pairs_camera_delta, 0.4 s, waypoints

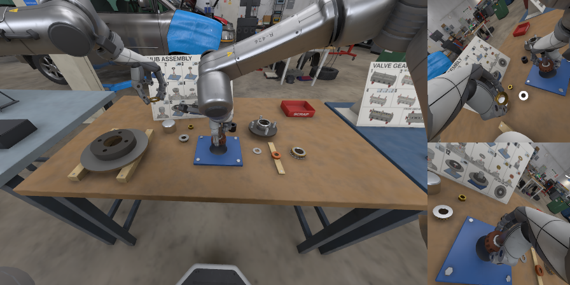R 18 -21 533, 0 74 67, 29 -64 71, 50, tips 13 16 134, 26 81 135, 6 82 135, -11 44 67. L -195 -148 467, 0 74 67, -60 54 -59, 29, tips 14 -25 134, 26 -71 135, 7 -71 136, -11 -47 60. Base. Camera 414, 0 -74 -67

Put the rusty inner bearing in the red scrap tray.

R: position x=+0 y=-11 z=-9 grip=-15 thumb thumb_x=+2 thumb_y=+28 thumb_z=-6 index index_x=-2 index_y=-15 index_z=-3 middle middle_x=+0 middle_y=-15 middle_z=-4 ring ring_x=+0 ring_y=+1 ring_z=-5 | L: position x=+0 y=+0 z=+0 grip=-15 thumb thumb_x=-1 thumb_y=-12 thumb_z=-3 index index_x=+0 index_y=+7 index_z=-2 middle middle_x=+0 middle_y=+5 middle_z=-2 ring ring_x=+0 ring_y=+0 ring_z=+0
